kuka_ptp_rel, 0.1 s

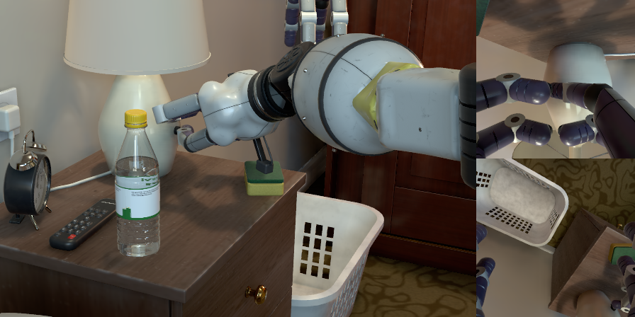R joints 110 14 -86 88 -75 99 142, 675 0 204, 0 0 -100, -39 92 0, 202, tips 29 -117 235, 29 116 235, -29 116 235, -29 -116 235. L joints 97 65 -102 120 -141 29 145, 833 277 96, 75 -47 -47, 53 85 0, 0, tips 0 -1 234, 29 -18 173, -29 -18 173, -29 18 173. Torso joints 309. Camera 328 1542 545, 29 -89 -35, -95 -32 2

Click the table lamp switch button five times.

L: SET_thumb({thumb_x 0.3, thumb_y 0.1, thumb_z 1.2})
